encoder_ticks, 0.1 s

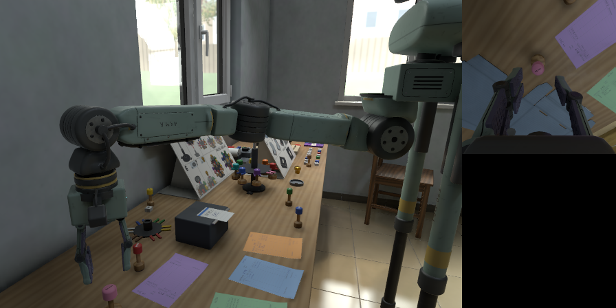R joints -21 97 -93 47 -83 93 -64, 716 478 118, -1 0 -100, -75 -66 0, 50. Torso joints 618. Base. Camera 364 825 436, 31 -92 -25, -95 -32 0
1813,3154,995,2581,1109,3106,1321,50,618,0,0,2048

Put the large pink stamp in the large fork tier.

1817,3136,987,2585,1101,3089,1318,39,618,0,0,2048
